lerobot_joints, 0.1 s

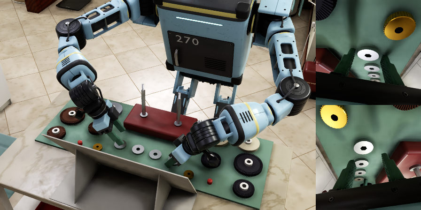R joints 102 37 -90 80 -68 73 -73, 535 -148 914, -17 46 -87, -94 -34 1, 54. L joints 96 24 -85 73 -75 71 -68, 543 52 883, -17 -48 -86, 94 -34 0, 54. Torso joints 448. Camera 1331 299 1819, -71 -28 -65, -36 93 0
{"right_j1.pos": 101.9, "right_j2.pos": 37.3, "right_j3.pos": -89.8, "right_j4.pos": 80.0, "right_j5.pos": -68.3, "right_j6.pos": 73.0, "right_j7.pos": -72.9, "right_grip.pos": 49, "left_j1.pos": 95.5, "left_j2.pos": 24.3, "left_j3.pos": -84.6, "left_j4.pos": 72.8, "left_j5.pos": -75.5, "left_j6.pos": 70.7, "left_j7.pos": -67.6, "left_grip.pos": 49, "t1.pos": 447.8}

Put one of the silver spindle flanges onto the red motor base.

{"right_j1.pos": 102.0, "right_j2.pos": 37.4, "right_j3.pos": -89.8, "right_j4.pos": 80.1, "right_j5.pos": -68.3, "right_j6.pos": 73.1, "right_j7.pos": -72.9, "right_grip.pos": 49, "left_j1.pos": 95.6, "left_j2.pos": 24.6, "left_j3.pos": -84.5, "left_j4.pos": 73.5, "left_j5.pos": -75.7, "left_j6.pos": 70.4, "left_j7.pos": -67.4, "left_grip.pos": 12, "t1.pos": 447.8}
